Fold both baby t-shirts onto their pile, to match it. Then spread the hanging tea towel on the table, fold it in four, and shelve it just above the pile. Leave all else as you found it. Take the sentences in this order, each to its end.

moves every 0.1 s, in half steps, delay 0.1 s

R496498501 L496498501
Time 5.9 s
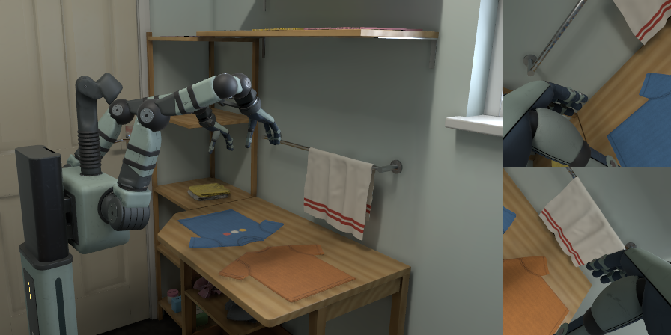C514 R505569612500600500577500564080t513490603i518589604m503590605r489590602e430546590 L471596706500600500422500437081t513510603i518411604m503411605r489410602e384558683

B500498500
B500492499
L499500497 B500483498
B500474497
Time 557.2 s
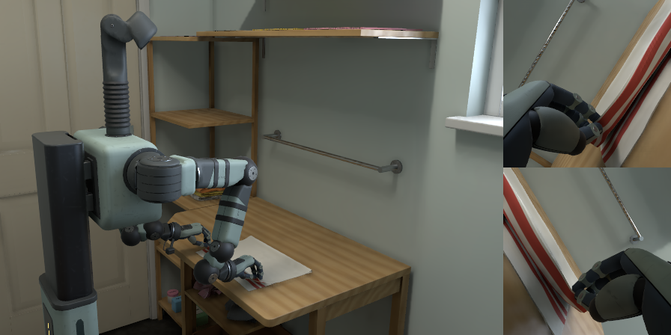C514 R502669590552578535552439560000t512542600i519547604m503548604r489543602e492586583 L461669649551579535425560474000t514461602i519452605m504454604r490457602e377627669

R492508493504498495500e505518491 L492508493504500495500t501487494e491510489
R494506494e505516491 L493506496504500495500e493508489
hold
R499500497501500498500 L499500497
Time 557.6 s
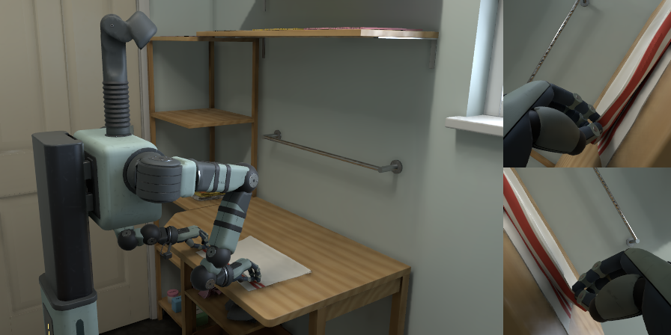C514 R500671589554576537549436559000t512542600i519547604m503548604r489543602e493590582 L459671649554576537427564476000t514461602i519452605m504454604r490457602e375629666

L499500497
hold
hold
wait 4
R499498497499500504500 L499498497499500504500
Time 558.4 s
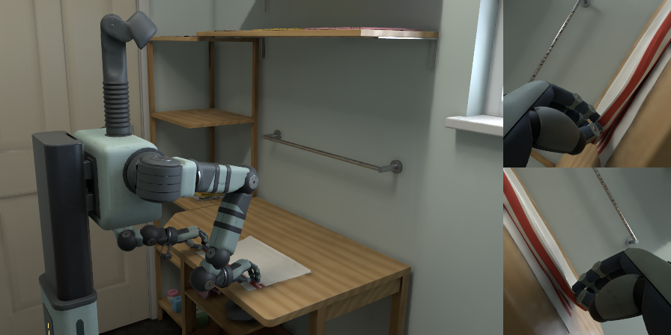C514 R500671588555575537549436559000t512542600i519547604m503548604r489543602e493590582 L459671648554576537427564476000t514461602i519452605m504454604r490457602e374629666

R497496497498500506500t502507497i498491497m501496499r500501500e510486495 L497496497496500505500t500490495i498511496m500503499r500499500e489498501
R497494497496500507500t501497501i499497499m500499500r500504500e516482491 L497494497496500505500t499500499i498505498m500499500r500496500e485496499
R497496497496502507500t500489504i499502501m500502501r500506500e514480490 L497496497496500507500t499508502i499500500m500497501r500494500e487496500
R499496497496502507500t501484504i500507501m500506501r500510500 L497496497496500507500t499514503i499495500m500492501r500492500e489496501
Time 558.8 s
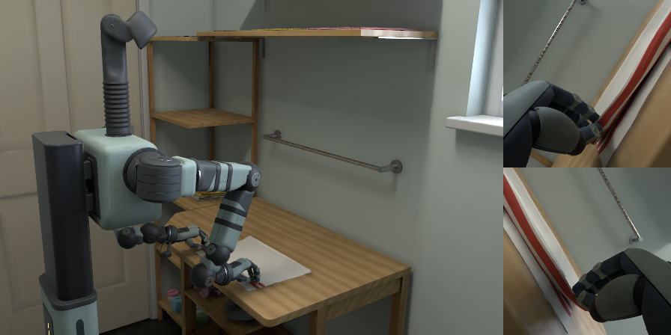C514 R500670588551578535552439560000t512540601i518546604m503548605r489545602e494588581 L459670648551578535425561474000t514462602i518452605m503454604r490455602e373628666

R501496498495500509500t500488503i500505501m500503500r500504500 L499496497496500507500t499512503i500497500m500495501r500495500e489496502
R500496500494500511500t500491501i500505500m500504500r500505500 L500496500493500508500t499510502i500494501m500495501r500494500e492494504
R500498500492500512500t500498500i500501500m500500499r500501500 L501496498492500510500t500503500i500498500m500499500r500497500
R503498499492500512500t500496500i500504500m500504500r500504500 L501498498492500512500t500504500i500496500m500496500r500495500
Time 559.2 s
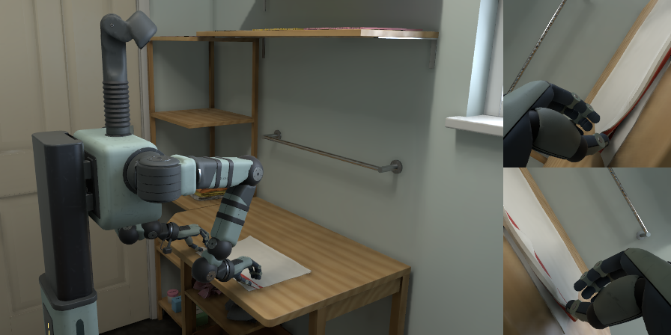C514 R499670588546583532556445562013t512526604i518552605m503552605r489552602e496584580 L458670648546583531421555471016t512475605i518447605m503447605r490447602e371627666

R504496499492500512500t500499500i500502500m500502500r500501500 L502496501491500514500t500499500i500499500m500499500r500499500
R503498499491500514500t500496500i500505500m500505500r500504500 L502496501491500514500t500503500i500496500m500496500r500496500
R501498498491500514500t500498500i500502500m500501500r500501500 L503496499491500514500t500501500i500498500m500499500r500499500
R503498499491500514500t500495500i500504500m500504500r500505500 L503498499491500514500t500505500i500495500m500495500r500495500e500486513
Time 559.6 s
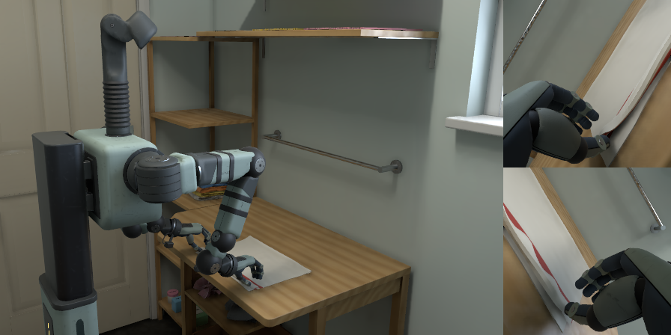C514 R500670588538589526560455566019t512524604i518555605m503556605r489556602e497577579 L459670648538589526417545468020t512477605i518444605m503444605r490444602e371625669

R504498499490502516500t500498500i500501500m500501500r500502500 L503498499491500514500t500501500i500499500m500499500r500499500
R504500499488502515500t500495500i500504500m500505500r500505500 L502498501488502515500t500504500i500497500m500496500r500496500
R502502501488500515500t500499500i500501500m500501500r500501500 L504498501488502515500t500501500i500499500m500499500r500499500
R504504501488500515500t500496500i500505500m500505500r500504500 L504500499490500516500t500505500i500496500m500496500r500496500
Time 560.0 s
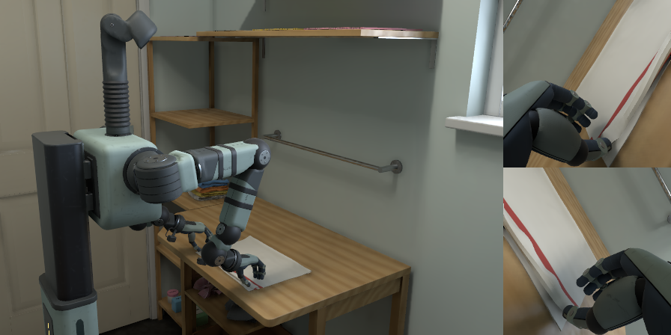C514 R500670589528594519565467568026t512520604i518559605m503559605r489560602e501571575 L459670648528594519412533466026t512480605i518441605m503441605r490440602e372621672

R504502501490500516500t500494500i500507500m500506500r500506500 L504502501490500516500t500507500i500494500m500494500r500494500
Rt500494500 Li500494500
R501498498499500504500 L498498499499498504500
R498498499i500501500
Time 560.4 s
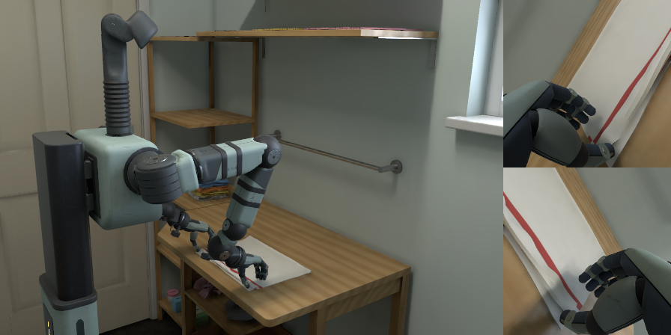C514 R501671589520597514567476570038t512514604i518565605m503565605r489565602e507566566 L460671649520597514410524464039t512486605i518435605m503435605r490435602e373615677

L497500497
R499500497
hold
hold
R499490497500498500500 L501490498499502502500
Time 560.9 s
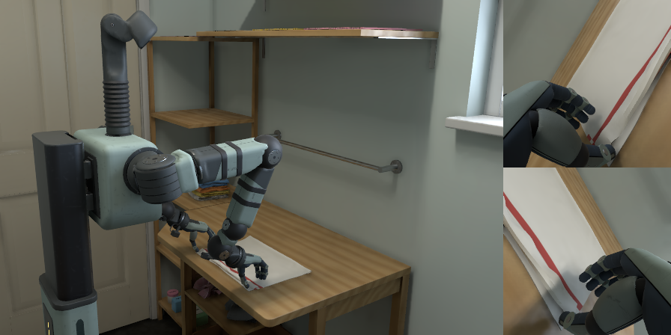C514 R501670589520597514567477570039t512513604i518566605m503565605r489566602e508566565 L460671649520597514410523463040t512487605i518434605m503435605r490434602e373616676

R501482498499496502500i500499500 L501482496497502503500t501499500i500501500
R503476499497496503500 L501476496497502503500
R504474501497496503500t500501500m500499500r500499500 L501474496496502505500m500501500r500501500
R506472500497496503500i500499500 L504474493496504505500t500499500i500501500
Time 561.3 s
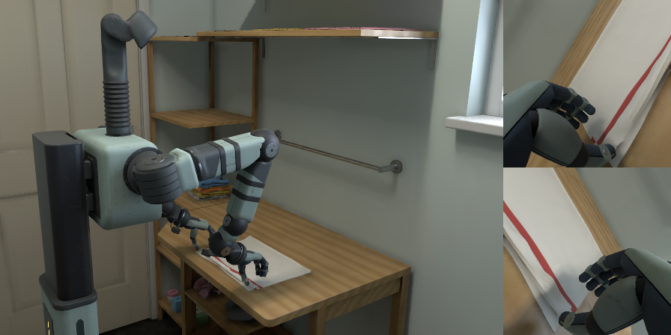C514 R501667589518597513566478572039t512513604i518565605m503565605r489566602e506562566 L460668649518598512409521464039t513487605i518435605m503435605r490434602e373612678

R506474500497496503500i500499500 L504476493496504505500i500501500
R508476501497496503500t501504500i500497500r500499500 L504480489496504507500t500495500i500503500m500501500r500501500
R508480503496494505500t500501500i500499500m500499500r500499500e498466482 L502482494497504508500t500499500i500501500m500501500r500501500e521494507
R511484504494490504500t500503500i500498500e497468484 L503484497498508506500
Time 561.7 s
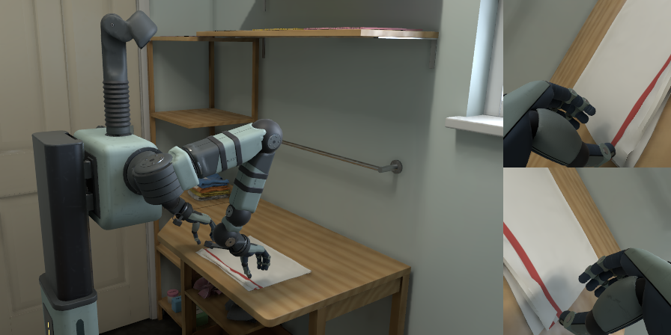C514 R502662590516598511564481575037t512515604i518564605m503564605r489565602e507554562 L461663647514599509407517466037t513485605i518436605m503436605r490435602e374607682

R517488506494484504500t500499500i500500499r500499500e495476490 L504490493498512506500t500501500m500501500r500501500
R525490508495480502500t500499500i500500499m500499500 L508490488498518506500
R529492514496478505500t500499500i500501500r500499500 L512490485500520506500r500501500
R537492517496476505500t500501500i500500501 L517490481500520506500i500501500
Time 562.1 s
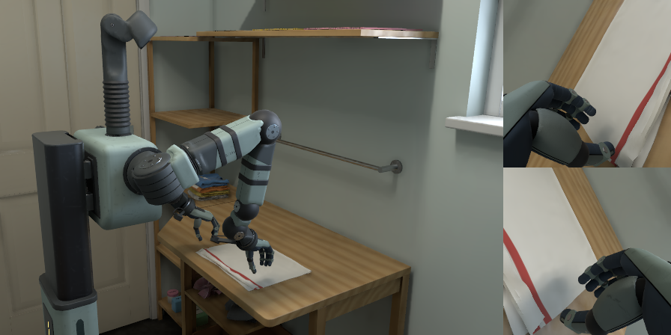C514 R506659591512599508556486582035t513516604i518562605m503563605r489564602e506548559 L463660646511599506404513474035t513485605i518437605m503437605r490436602e378606683

R540494520496476505500m500499500r500499500 L521490476498520506500r500501500e542506500
R545494522494476504500t500503500i500499500 L524490472498522506500t500499500m500501500
R547494524494476504500t501508499i500496499m500498500r500499500 L526490469498522506500i500501500r500501500
R550492528494476504500t500501500i500498500m500500501 L529490465500522506500t500495500i500502500
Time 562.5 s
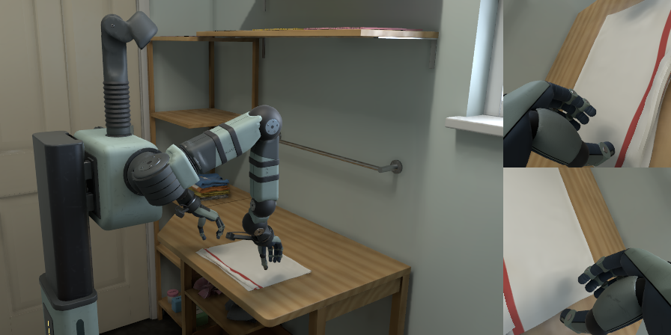C514 R514658596507599507541491591033t513516604i518563606m503562605r489563602e506545556 L467658642508600504401509489035t513484605i518437605m503437605r490437602e386606683

R550494526494476504500m500499500r500499500 L529490464501524504500t500499500i500501500m500501500r500501500
R548496525494474504500 L532490462499524504500
R543496523494474504500r500499500 L533492460498522506500t500501500m500501500r500501500e553506487
R535496521494474504500r500499500 L531494458498522506500
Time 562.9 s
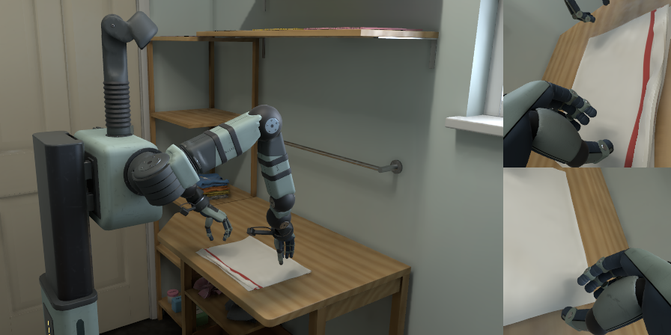C514 R525657602503600503523496597030t513518604i518561605m503561605r489562602e506546556 L474656634505600502400505506031t513482605i518439605m503438605r490438602e397606682

R528498516496474505500m500499500 L531494460499524504500
R523498514497478503500 L528496461499524504500t500499500i500501500
R519500513499484502500t500501500r500499500 L526496460499522504500i500501500r500501500
R517500512500486500500 L524498460499522502500m500501500
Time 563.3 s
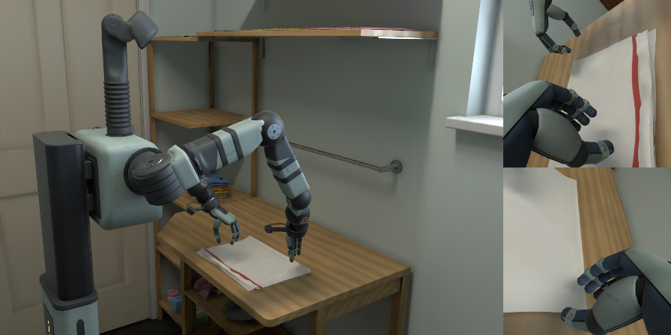C514 R531657605500600500505500600030t513518604i518561606m503561605r489561602e507550557 L480655626502600500403501523031t513483605i518439605m503439605r490438602e408606679

R516502510500486500500i500499500 L524500460500522500500e537508479
R514502509500486500500 L524502460500520500500e535510478
R512504508500486500500 L522504461500520500500e536506476
R514504509500484500500 L522504461500520500500e533504478
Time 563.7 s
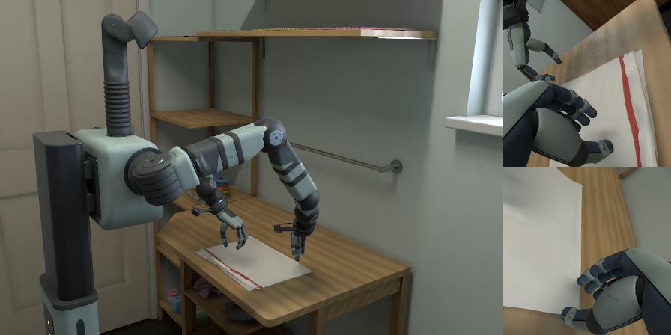C514 R535657608500600500494500600029t513518604i518560606m503560605r490561602e509554558 L486655617500600500407500538030t513482605i518440605m503440605r490439602e416607675

R512506508500486500500 L522504461500520500500e533506478
R510506508502486501500 L522506461500518500500t500499500i500501500
R508506507500486500500t500501500m500499500r500499500 L522508461500518500500i500501500r500501500
R508506507500486500500t500504499i500497499 L521508463500518500500t500495499i500503500m500501500
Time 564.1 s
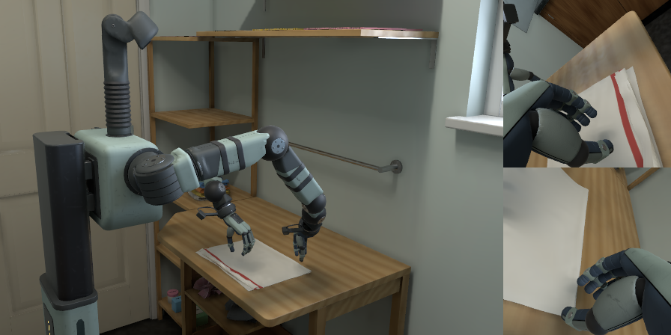C514 R538659610500600500484500599029t513518604i517560606m503560605r490561602e510559558 L491657609500600500414500551030t513482605i518440605m503440605r490439602e423608670

R506506506500488500500t500501500i500499500 L519508462500518500500t500499500i500501500
R505508504500488500500 L519508464500518500500
R505506504500488500500m500501500 L519510464500516500500i500499500e524506472
R503508503500488500500m500499500 L518510466499516497500e522508472
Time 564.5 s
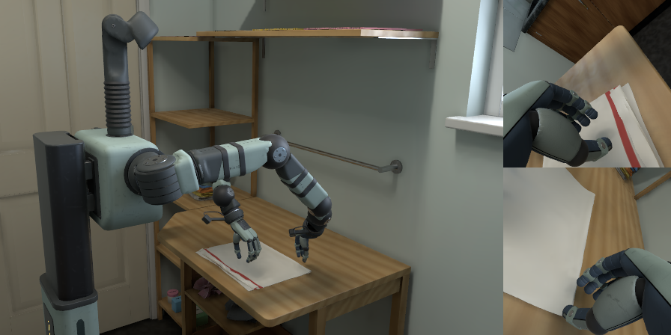C514 R540660611500600500474500597026t513520604i517559605m503559605r490560602e511565558 L496659601500600500421499562026t513480604i518442605m503441605r490440602e430607665

R503508503501490498500 L516510465499514497500e522506472
R501508503501490498500m500499500 L515510469500514500500
R499506502500490500500m500501500 L512510470500514500500
R499506502500492500500m500500501 L512510470500512500500
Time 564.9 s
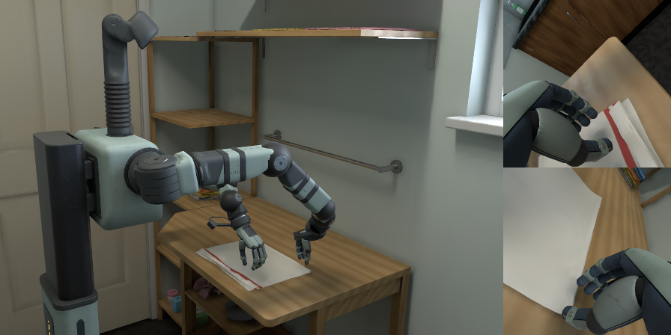C514 R542662612500600500466500594026t513520604i517559605m503559605r490560602e512570558 L500661594500600500429500570027t513480605i518441605m503441605r490440602e435608659

R497506501500492500500 L514508473500512500500m500501500
R497506501500492500500m500499500 L510506476500510500500
R498506499500494500500 L509506480501508498500
R496502499500496500500 L505504487
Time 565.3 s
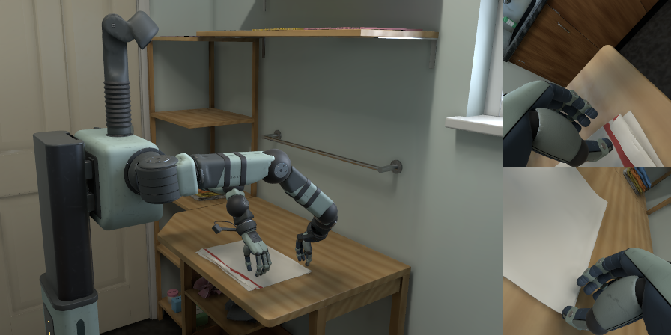C514 R542664612500600500461500592027t513520604i517559605m503559606r490560602e512574557 L503663589500600500435500576027t513480605i518441605m503441605r490440602e440608653

L499500496500502500500
R496498501
hold
hold
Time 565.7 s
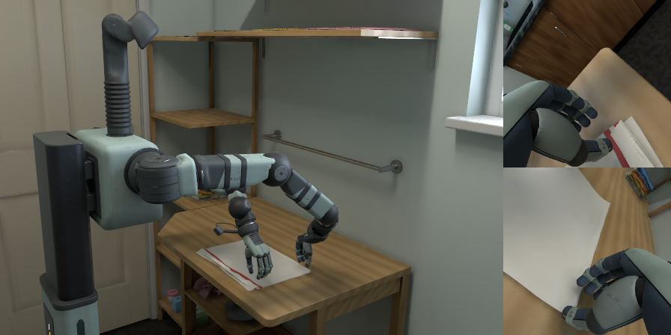C514 R542665612500600500459500591026t513520604i517559605m503558605r490560602e512576557 L504664587500600500437500578027t513480605i518441605m503442605r490440602e441607652

hold
hold
R496496501 L495500502
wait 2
R496498501
hold
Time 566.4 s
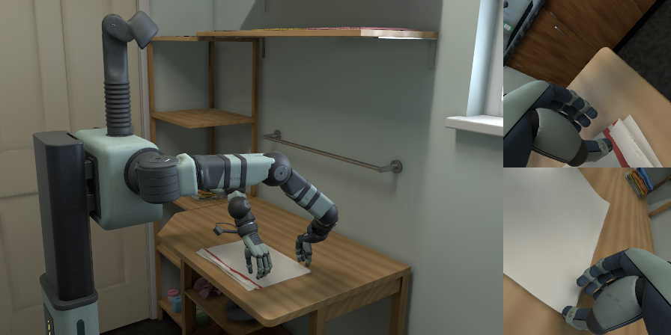C514 R542665612500600500459500591026t513520604i517559605m503558605r490560602e512575557 L503664587500600500437500578027t513480605i518441605m503442605r490440602e441607652

R496500501t500499500i500501500m500501500r500501500 L498500499t500501500m500499500
R496504501 L500504500
R497508503500498500500 L498510499
R497510503m500501500 L498510499498502499500
R497510503 L498510499
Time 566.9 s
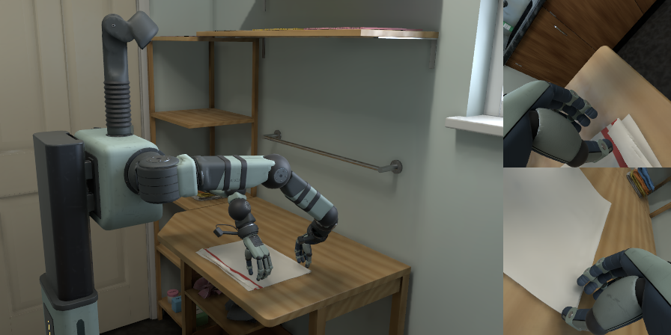C514 R542666613500600500458500591028t513519604i518560606m503559605r490560602e512577557 L504666587500600500437500578028t513481605i518441605m503441605r490440602e441608652

R497510503500498500500t500499500i500501500m500501500r500501500 L498510499t500501500i500499500m500499500r500499500e498510493
R497508503m500501500 L499510497
R497510501500498500500 L499510497
R497508503501498498500 L498510499500502500500i500499500r500499500
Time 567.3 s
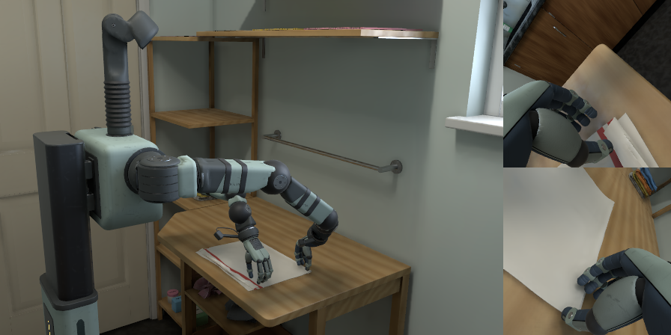C514 R542669613500600500457500590030t512518604i518560606m503560605r489561602e512581557 L504668587500600500437500578029t513482605i518440605m503440605r490440602e440610651

R496510501501498498500 L498510499
R496508501500498500500 L498510499
R496510501 L498510499
R496510499 L498510499
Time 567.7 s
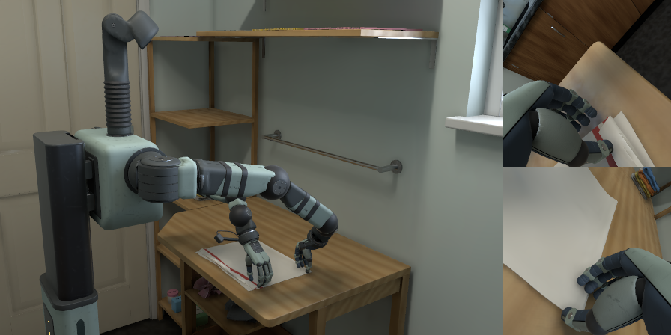C514 R542671614500600500456500590030t512518604i518561606m503561605r489561602e512585557 L504671586500600500438500579030t513482605i518439605m503440605r490439602e440610650

R496508499 L498510499
R496508499 L497510501
R496498499 L497498501
hold
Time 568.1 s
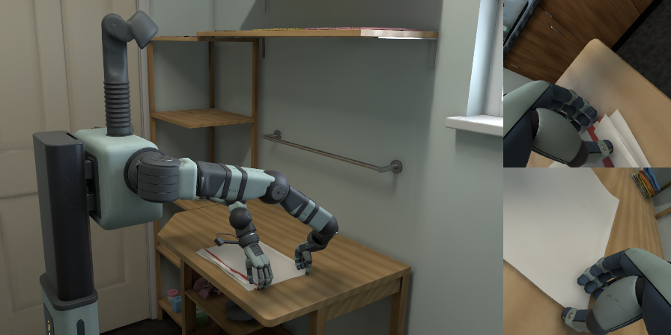C514 R542673614500600501456499590029t512518604i518560605m503560605r489561602e511588557 L504673586500600500438500579030t513482605i518439605m503440605r490439602e440611650

hold
R496498501
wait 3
L497500501
R496502501 L496502501
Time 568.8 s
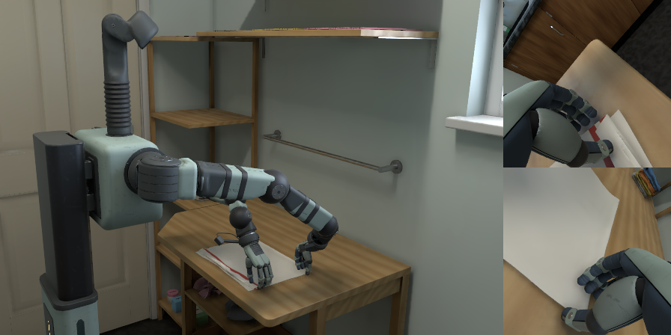C514 R542672614500600500456500590030t512518604i518561605m503560605r489561602e511587557 L504672586500600500438500579030t513482605i518439605m503440605r490439602e440611650

R496504501 L496504499
R494504498 L498504499
Ri500501500 L500506500
R496506499 L498506499
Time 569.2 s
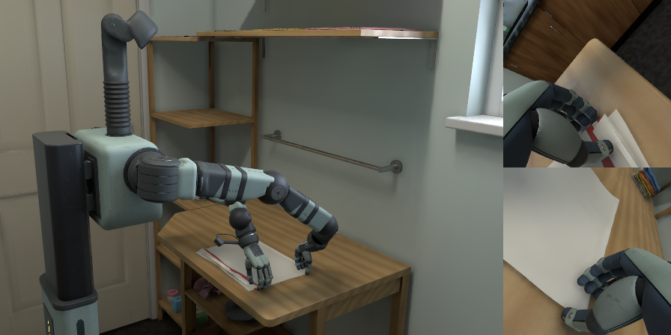C514 R542673614500600501456499590029t512518604i517560605m503560605r489561602e511588557 L504673586500600500438500579030t513482605i518439605m503440605r490439602e440611650

Rm500501501 L497506501
Rr500499500 L497506501t500499500
Rt500501500m500501500r500496500 Lt500497500i500501500r500504500
R496504499t501510498i500496499m500498499r500494500 L497504503t501491498i500505499m500502499r500506500
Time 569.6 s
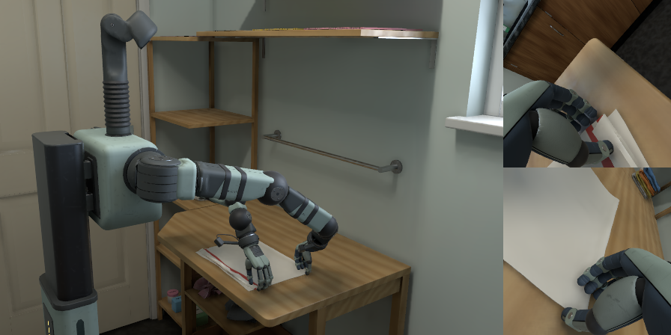C514 R542673614500600501456499590029t512518604i518560605m503559605r489561602e511588557 L504674586500600500438500579031t513483605i518439605m503440605r490439602e440611649

R496504501t502518496i500491498m500496499 L494504504t500496500i500504500m500503500r500503500
R496506501t502522494i500488498m500494499 Lt500495499i500502500m500501500r500504500
R494504500i500490498m500495499r500497500 L495502502t501489498i500505499m500503500
Rt501510496i500492498m500495499r500496500 L495504502t502480494i500510497m500506498r500503500
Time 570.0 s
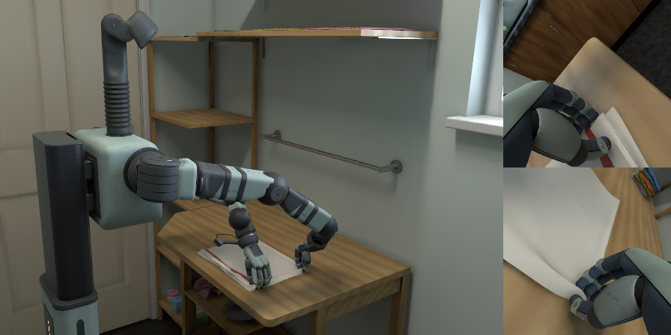C514 R542673615500600501456499590005t514536600i518552603m504555603r490556602e511589557 L504674587500600500438500579023t513478604i518443605m503442605r490444602e440611650

R494504498t500507497i500493498m500495499r500495500 L495504502t502480493i499511496r500502500
Ri499493498 L495502502i499509498m500506499r500503500
R494504500t501508497i499492498r500497500 Lt501491497r500503500
Rt501509497m500497500 L496502505i500507498
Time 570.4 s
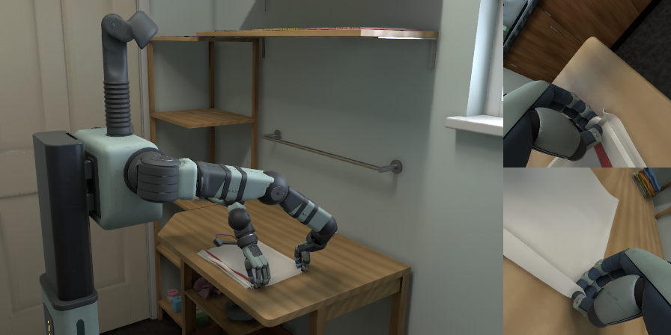C514 R542673615500600501456499590001t514537600i517550603m503550603r490551602e511588557 L503674588500600500438500579002t514463600i517450603m503447604r490447602e439611651

R496504501i500492498m500497500r500498500 L496504505t501491497i500509497m500504499r500503500
Rt501510496i500491498m500497500r500498500 L494504504t501491496m500505499r500503500
R495506502t501511495i500491497m500496499r500498500 L494504504t501490496i500510497r500503500
Ri500491497r500498500 L494506504
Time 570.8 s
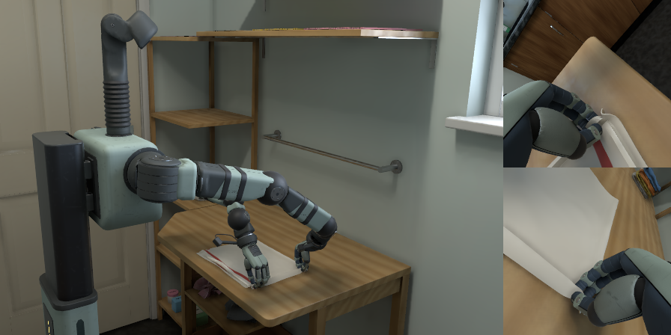C514 R542673615500600500456499590000t514536601i518549604m503549603r490548602e511589557 L503674588500600499438501579000t514463600i517449604m503450604r490450602e439611651

R493506502t501512495i499491497m500496499r500498500 L494506504i500511497m500504499r500502500
Rt501513495 L492506506t501489496r500502500
R494504500i499490497 Lr500502500
Rm500496499r500499500 L494504504t501488495i499512496m501505498r500502500
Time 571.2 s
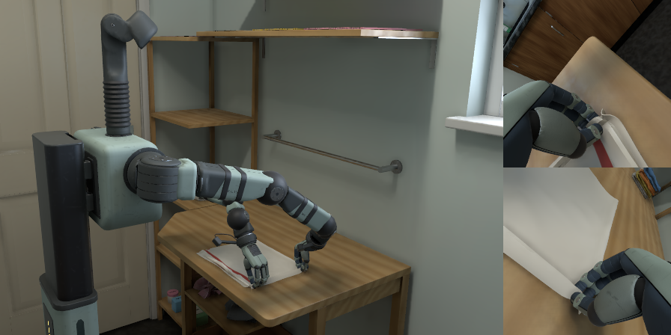C514 R541673615500600500456500590000t514536602i517548604m503548604r490546602e511589558 L503674589501600499438501579000t514463601i518450605m503451604r490452602e438611652

Rt501514494i500489496r500498500 Lr500502500
L495506502
Rt501515494m501496499 Li500513495m500505498
Lr500501500
Rm501495498
Rt501515493i499488496r500499500 Lt501487494
hold
R494502500t501516493i499488495 L495502502
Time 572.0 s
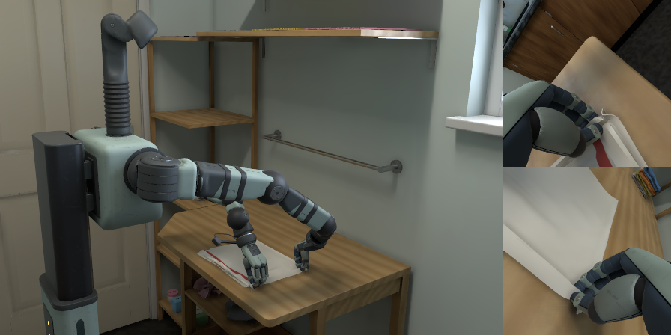C514 R541673616500600500456500590000t514536602i518548605m504547604r490544602e511588558 L502674589501600499438501579000t514463601i517450605m503451604r490454602e438611652

R495496502498500499500m500495498r500499500 L494494504500500500500
R494488504i499488495 L494484506
R492478506499500497500m500495498 L493476508
R491472508499500497500i500487495 L491472508
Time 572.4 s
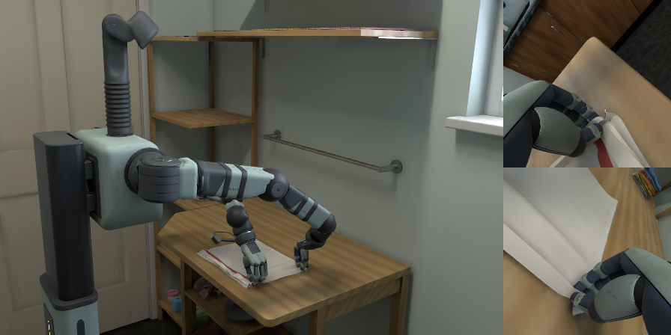C514 R541671616500600499456500590000t514536603i517548605m504546604r490543602e511586558 L502672590500600499438501579000t514462601i518450605m503452604r490454603e437611654

R490470509499500497500 L489470507498500499500
R490470509497500497500 L488470511
R488470511t501517492r500499500 L489468513498500499500r500501500
R487468514496500499500 L488466515499500497500e487494519
